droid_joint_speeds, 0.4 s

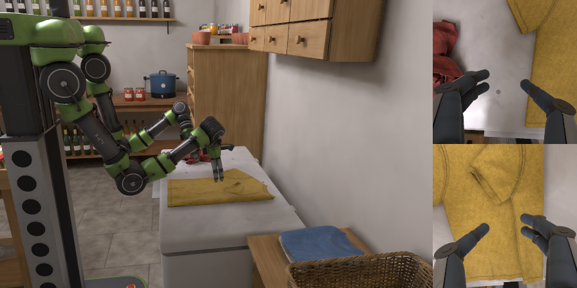R joints -17 20 101 36 -98 116, 572 -12 939, 15 0 -99, 0 -100 0, 50, tips 0 -34 145, 12 33 147, -12 33 146. L joints 10 4 121 45 -110 97, 501 212 936, 27 0 -96, 1 -100 0, 49, tips 0 34 145, 12 -33 147, -12 -33 146. Torso joints 617. Base. Camera 389 -1193 1484, 14 94 -32, 99 -15 1

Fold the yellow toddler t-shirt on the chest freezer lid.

[-0.13, -0.33, 0.47, -0.03, -0.07, 0.20, 0.60, 0.000, 0.000, 0.000, 0.000, 0.000, 0.000, 0.000, 0.000, 0.000, -0.02, 0.44, -0.58, -0.03, 0.02, -0.03, 0.61, 0.000, 0.000, 0.000, 0.000, 0.000, 0.000, 0.000, 0.000, 0.000, 0.000, 0.000, 0.000, 0.000]
